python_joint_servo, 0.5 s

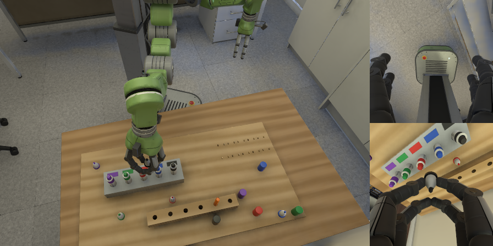R joints 76 9 62 59 105 159 36, 183 -702 190, -2 -25 -97, 100 -7 -1, 12, tips 18 -14 146, 18 14 146, -18 5 143, -18 -7 143. L joints -24 -40 87 68 114 155 -132, 384 60 79, 0 0 -100, 0 -100 0, 126, tips 18 74 147, 18 -74 147, -18 -74 147, -18 74 147. Torso joints 663. Base. Camera 354 -933 831, -13 53 -84, 96 26 2
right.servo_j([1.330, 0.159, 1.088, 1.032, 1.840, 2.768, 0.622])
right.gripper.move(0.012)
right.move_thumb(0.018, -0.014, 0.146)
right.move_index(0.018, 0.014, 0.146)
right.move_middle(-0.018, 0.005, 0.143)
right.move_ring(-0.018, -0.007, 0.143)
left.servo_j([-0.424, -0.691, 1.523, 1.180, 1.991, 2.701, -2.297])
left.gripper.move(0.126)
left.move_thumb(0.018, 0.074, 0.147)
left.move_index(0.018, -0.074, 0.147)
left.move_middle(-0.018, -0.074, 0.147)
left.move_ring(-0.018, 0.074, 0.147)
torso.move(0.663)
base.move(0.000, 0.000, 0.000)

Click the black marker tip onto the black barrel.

right.servo_j([1.176, 0.074, 0.984, 1.193, 1.869, 2.727, 0.735])
right.gripper.move(0.000)
right.move_thumb(0.018, -0.002, 0.141)
right.move_index(0.018, -0.005, 0.138)
right.move_middle(-0.018, -0.004, 0.139)
right.move_ring(-0.018, 0.002, 0.138)
left.servo_j([-0.425, -0.692, 1.523, 1.181, 1.991, 2.702, -2.296])
